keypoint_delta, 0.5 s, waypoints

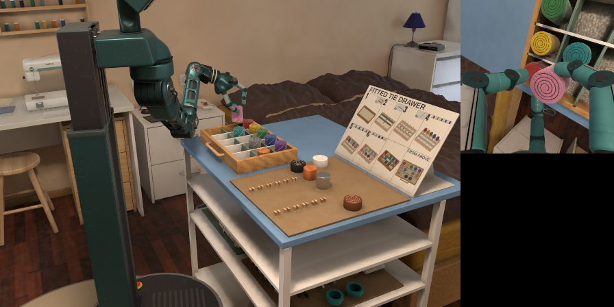R 23 562 1841, 53 84 7, -83 54 -12, 42, tips 0 -21 148, 29 17 152, -29 17 152. Base. Camera 724, -1 39 92, 100 3 0

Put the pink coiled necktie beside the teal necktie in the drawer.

R481528518485510502510493504i482490493m518490493 B500500500
